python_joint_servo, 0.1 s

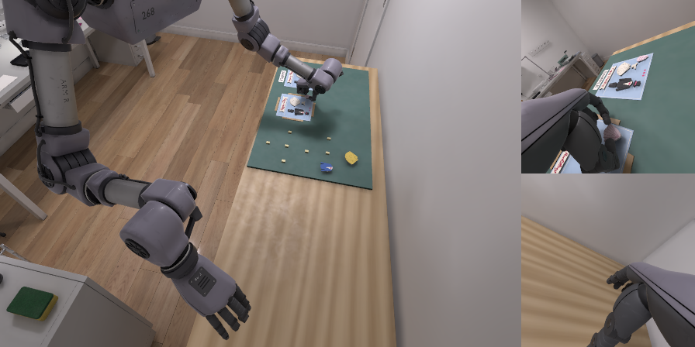R joints 1 26 110 22 -73 9, 486 -386 1039, 0 0 -100, 100 0 0, 96, tips 15 -12 123, 26 105 124, 5 106 125, -16 106 122, -40 102 103. L joints 0 25 68 8 -103 150, 251 541 845, 0 0 -100, 93 -36 0, 13, tips 15 -26 109, 22 -63 110, 5 -44 64, -12 -42 57, -28 -39 52. Torso joints 720. Base. Camera 627 -488 1654, -31 53 -79, 84 53 3
right.servo_j([0.016, 0.453, 1.925, 0.379, -1.266, 0.160])
right.gripper.move(0.096)
right.move_thumb(0.015, -0.012, 0.123)
right.move_index(0.026, 0.105, 0.124)
right.move_middle(0.005, 0.106, 0.125)
right.move_ring(-0.016, 0.106, 0.122)
right.move_little(-0.040, 0.102, 0.103)
left.servo_j([0.006, 0.437, 1.183, 0.143, -1.794, 2.625])
left.gripper.move(0.013)
left.move_thumb(0.015, -0.026, 0.109)
left.move_index(0.022, -0.063, 0.110)
left.move_middle(0.005, -0.044, 0.064)
left.move_ring(-0.012, -0.042, 0.057)
left.move_little(-0.028, -0.039, 0.052)
torso.move(0.720)
base.move(0.000, 0.000, 0.000)

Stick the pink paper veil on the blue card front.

left.servo_j([0.024, 0.426, 1.130, 0.136, -1.762, 2.628])
left.gripper.move(0.000)
left.move_thumb(0.016, -0.030, 0.107)
left.move_index(0.022, -0.060, 0.108)
left.move_middle(0.005, -0.045, 0.064)
left.move_ring(-0.011, -0.041, 0.058)
left.move_little(-0.027, -0.039, 0.052)
